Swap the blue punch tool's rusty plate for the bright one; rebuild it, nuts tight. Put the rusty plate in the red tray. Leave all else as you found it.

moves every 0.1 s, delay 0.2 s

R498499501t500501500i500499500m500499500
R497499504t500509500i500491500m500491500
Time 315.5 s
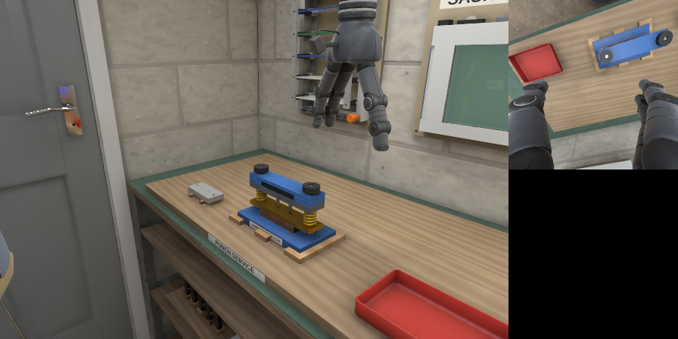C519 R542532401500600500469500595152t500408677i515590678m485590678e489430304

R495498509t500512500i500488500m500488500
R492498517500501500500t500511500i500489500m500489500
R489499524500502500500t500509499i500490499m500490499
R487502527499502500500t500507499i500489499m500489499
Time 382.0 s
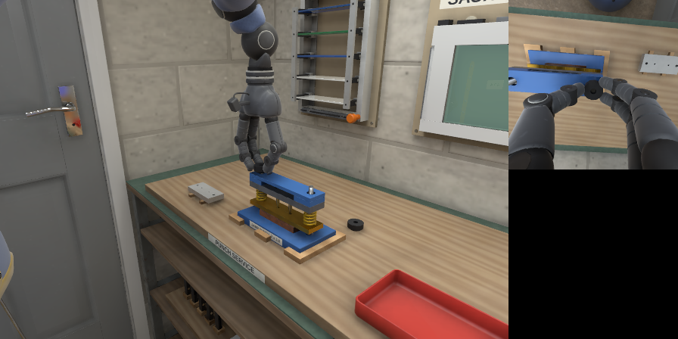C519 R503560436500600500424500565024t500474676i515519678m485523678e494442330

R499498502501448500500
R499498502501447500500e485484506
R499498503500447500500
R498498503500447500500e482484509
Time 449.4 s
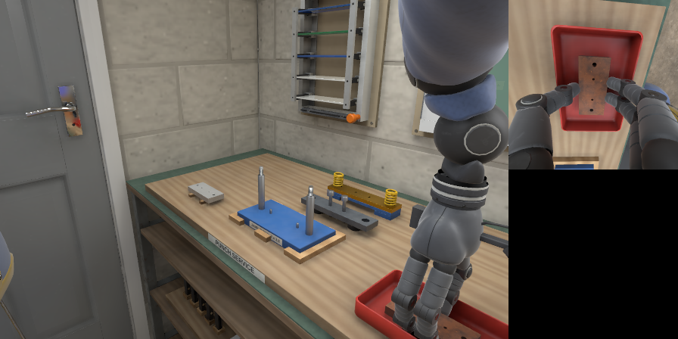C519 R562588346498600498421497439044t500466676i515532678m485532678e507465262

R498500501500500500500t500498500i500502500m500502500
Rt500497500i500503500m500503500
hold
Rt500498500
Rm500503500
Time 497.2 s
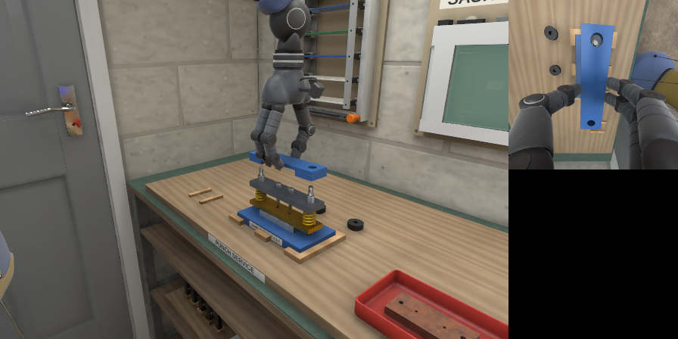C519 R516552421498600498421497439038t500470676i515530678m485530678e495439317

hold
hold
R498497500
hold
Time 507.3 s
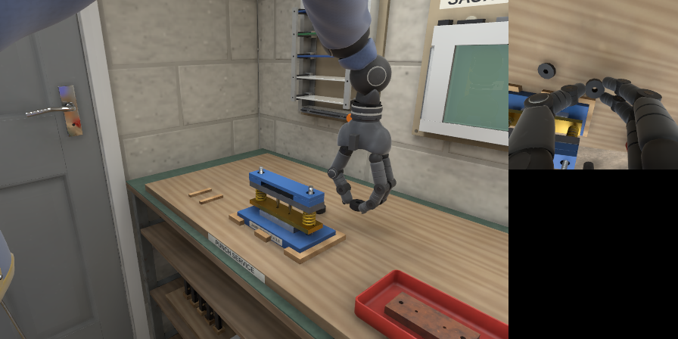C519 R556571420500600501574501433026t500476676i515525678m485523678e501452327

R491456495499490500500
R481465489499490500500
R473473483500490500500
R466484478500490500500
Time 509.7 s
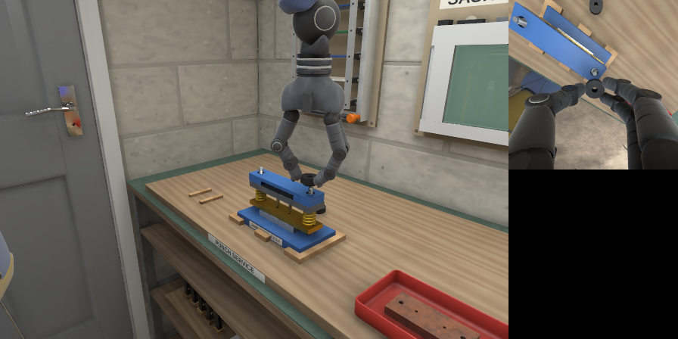C519 R525553401500600500593501464025t500476676i515525678m485523678e489430301

R501500508
R503501514
R502504514
R501506509
R500504504
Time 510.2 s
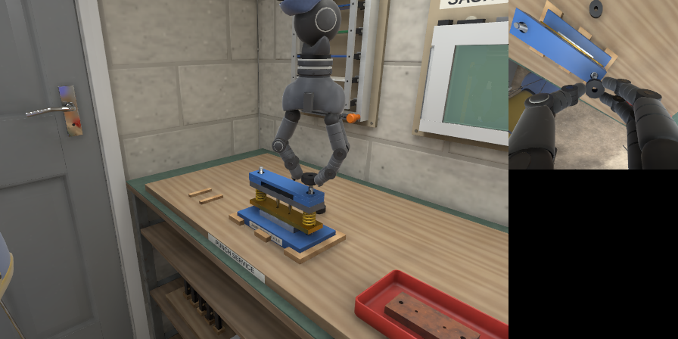C519 R527554404499600500593501464025t500476676i515525678m485523678e490431305

hold
hold
hold
R499499501
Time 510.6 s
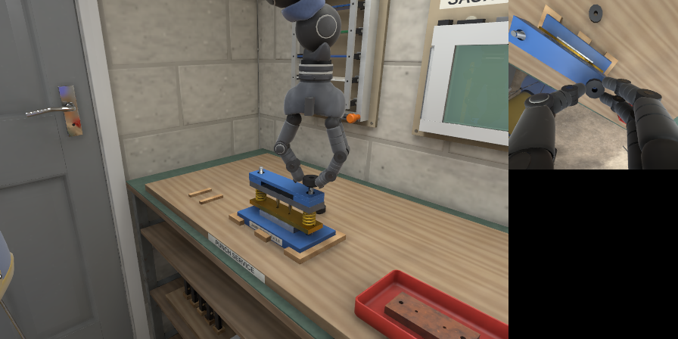C519 R527556406499600500593501464025t500476676i515525678m485523678e490432306

R499500501
R498502501
R498503501
R499503501
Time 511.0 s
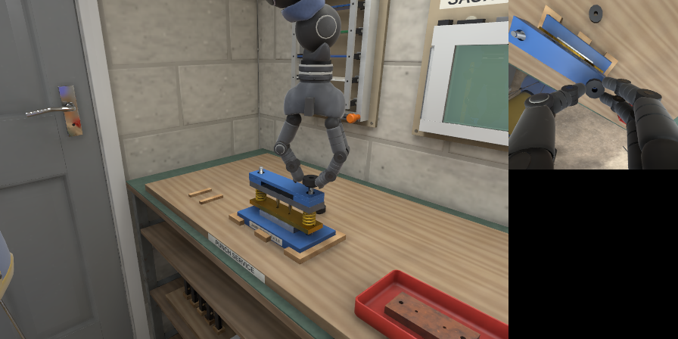C519 R527556406500600500593501464025t500476676i515525678m485523678e490432306

R499503500
R499503500
R499503500
hold
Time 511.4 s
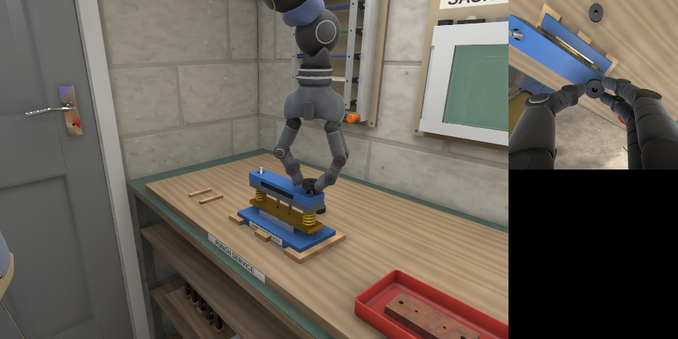C519 R527558406499600500593501464025t500476676i515525678m485523678e491433306

R499499501
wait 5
R499499501500501500500
R499499501500505500500t500510496i500492498m500493498
R499500502500511499500
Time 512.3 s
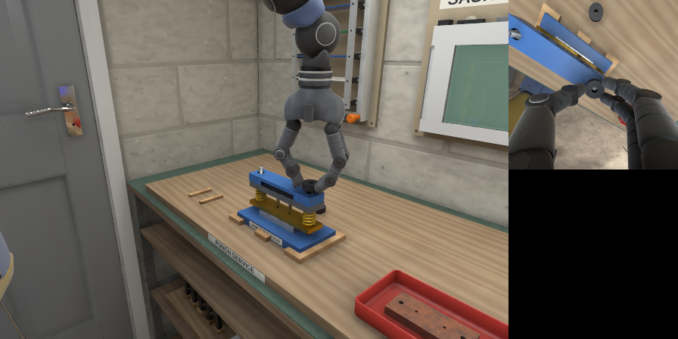C519 R527559406499600500593501464025t500476677i515524678m485523678e492434307

R500500502500522499500
R500500502500533500500
R501500502500542500500
R501500501499548500500
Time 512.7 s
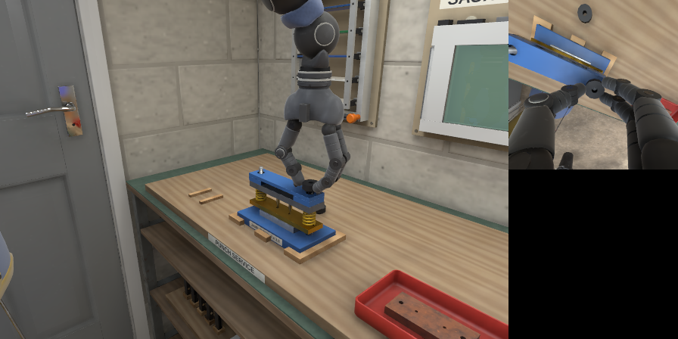C519 R527559406500600500582500443025t500476676i515524678m485523677e493435306

R500500501499551500500e512516497
R500500501500552500500
R500499501500552500500
R500500500500552500500
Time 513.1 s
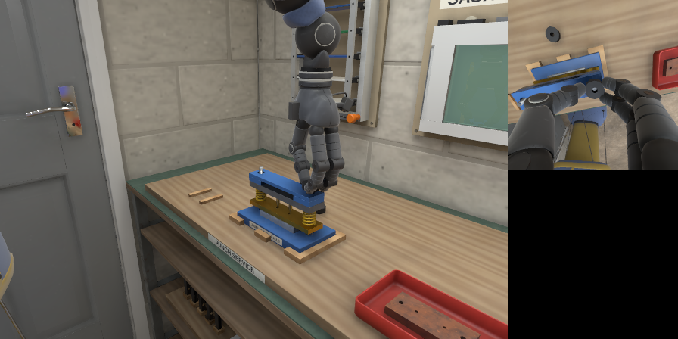C519 R527559406500600500527500404025t500476676i515524678m485523677e498441304

R500500500499552500500e510515498
R499499500499552500500
R499499500499551500500
R499500500500550500500
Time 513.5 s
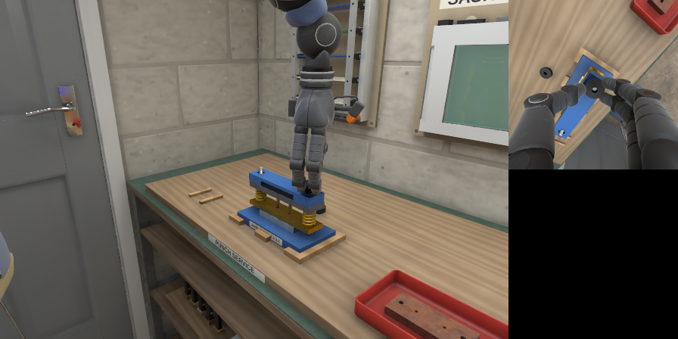C519 R528559406500600500453500412025t500476676i515524678m485523677e502448302

R498500500499549500500e508513499
R498500500499549500500
R498499500499549499500
R498499500500549500500e507514499
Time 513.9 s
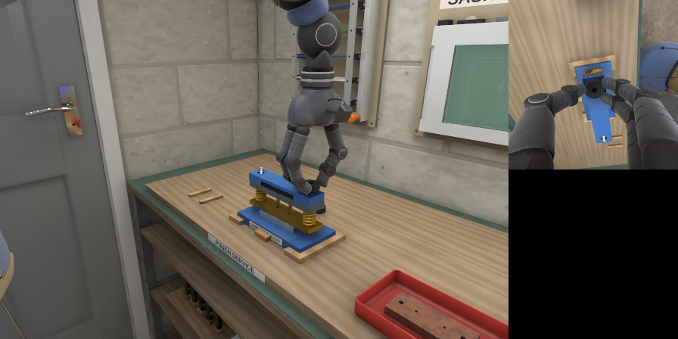C519 R528559406500600500406500466025t500476676i515524678m485522677e506454300

R497500500500549500500
R497499500499547500500e503506501
R497499501499545500500e498495503
R497499501500546500500
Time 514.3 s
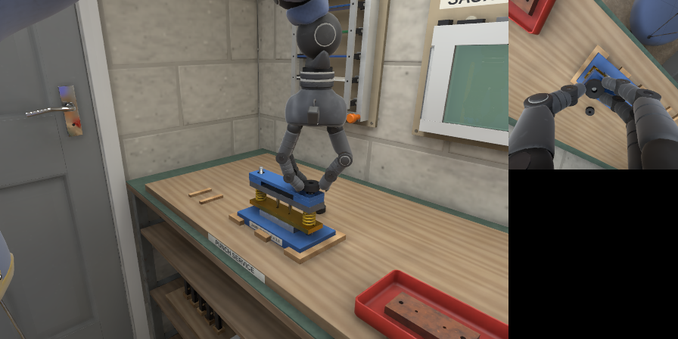C519 R528559405500600500410500544025t500475676i515524678m485522677e509459299

R497499501500548500500e504508499
R497500501500548500500i500494498m500495499e500501502
R497499502499546500500t500511497e497495503
R497499502500545500500
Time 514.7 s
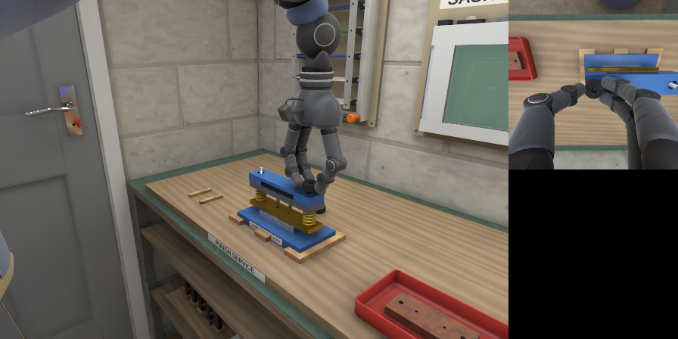C519 R528559405500600500452500588025t500475676i515523678m485522677e509459299

R497500502500545500500e505509500
R497500502500545500500e500500501
R497499502500546500500e497495503
R497499503500547500500
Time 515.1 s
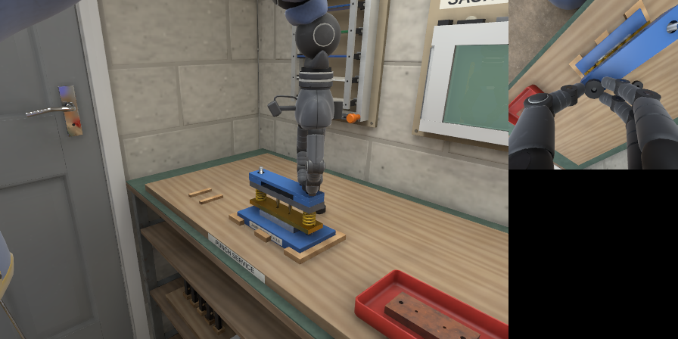C519 R527559405500600500525500597025t500475676i515523678m485522678e508458300

R498500503500548500500e506511500
R498500503500549500500
R498500503500543500500e505510500
R498500503500525500500
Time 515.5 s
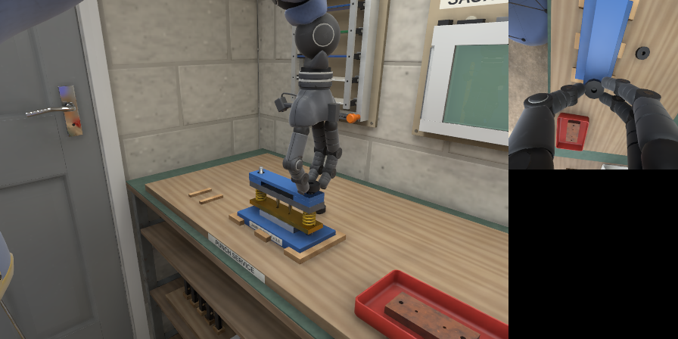C519 R527559405500600500576500565025t500475676i515523678m485522678e509459300

hold
hold
R499499501500500500500
hold
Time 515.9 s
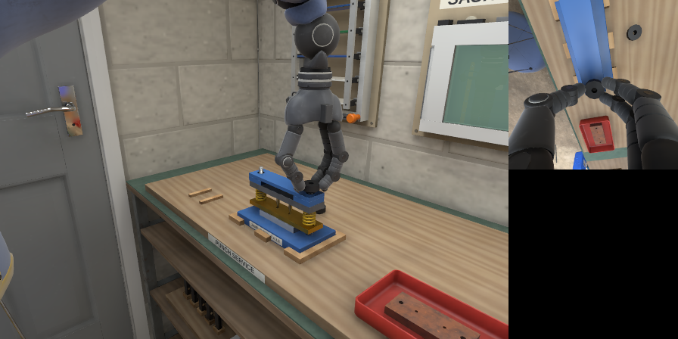C519 R527559405500600500593500538025t500475676i515523678m485522678e510461300

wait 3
R499499500500500500500
hold
hold
R499499501
hold
R499499500
hold
hold
R499499502t500508498i500495499m500496499e499498502
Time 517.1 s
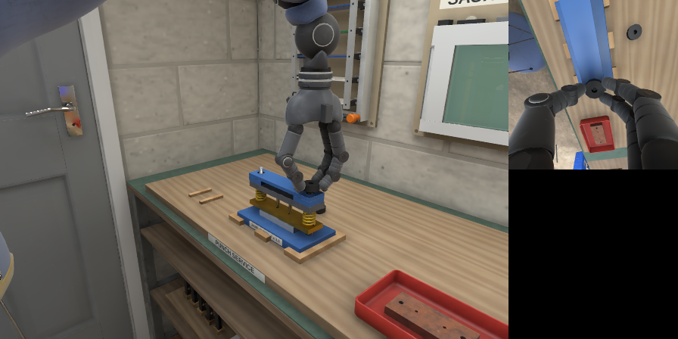C519 R527559405500600500593500538025t500476676i515524678m485522678e510461299

R499500503500499500500t500502500i500499500m500499500e497494503
R498500503500497500500t500499500i500501500m500501500e496492503
R499500502500496500500t500498500i500503500m500503500e496493502
R499500502500493500500t500497500i500504500m500504500e501502500
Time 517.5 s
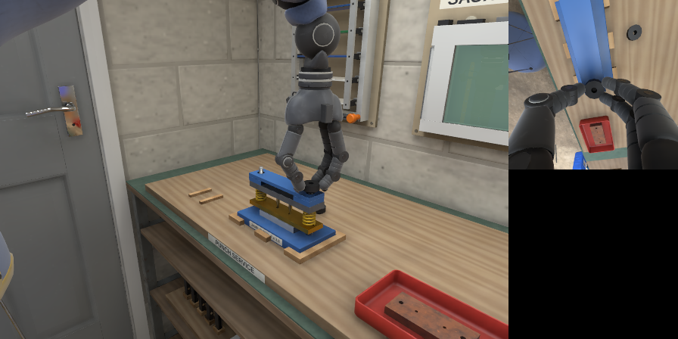C519 R527559405500600500592500539026t500475677i515524678m485522678e509459300

R499499501500487500500t500496500i500504500m500504500
R499499500500476500500t500497499i500502500
R499498500501466500500i500501500m500503500
R499498500501458500500t500499500i500501500e495492500
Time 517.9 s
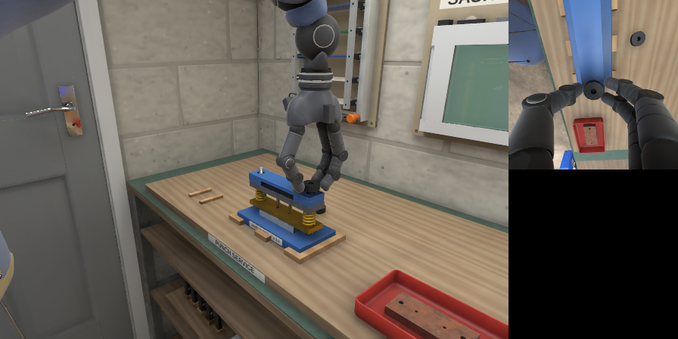C519 R527559406499600500582501557035t500470677i515528678m485527678e508457300

R499499500500454500500m500502500
R499498501500451500500
R499499500500451500500e494488502
R499499500501451500500
